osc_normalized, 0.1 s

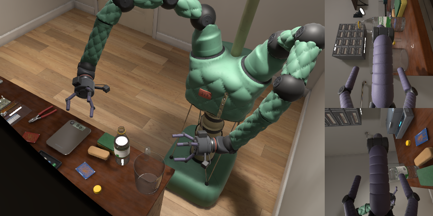R 620 -410 203, 81 59 -9, 24 -45 -86, 102. L 513 -34 110, 59 -81 1, -37 -28 -89, 102. Camera 1156 185 1034, -63 -29 -72, -49 87 8

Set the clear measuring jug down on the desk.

[0.000, 0.000, 0.000, 0.000, 0.000, 0.000, -0.99, -0.001, 0.004, 0.002, 0.000, 0.000, 0.000, -0.99]
